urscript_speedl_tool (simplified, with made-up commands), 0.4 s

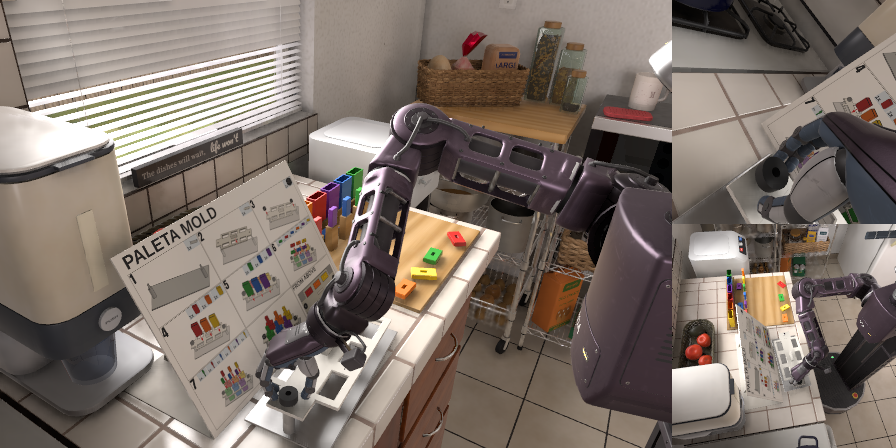R -47 564 527, 1 100 0, -100 1 7, 31, tips 13 17 104, 19 61 105, 5 61 105, -8 34 55, -18 33 50. Base. Camera 643, 2 48 88, 100 -3 0

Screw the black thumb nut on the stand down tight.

speedl(in_tool([-0.001, 0.000, 0.000, 0.00, 0.00, -1.31]), a=5)
rq_move(182)
set_thumb([0.000, 0.012, 0.000])
set_index([0.000, 0.000, 0.000])
set_middle([0.000, -0.013, 0.000])
set_ring([0.000, 0.000, 0.000])
set_little([0.000, 0.000, 0.000])
set_base([0.000, 0.000, 0.000])
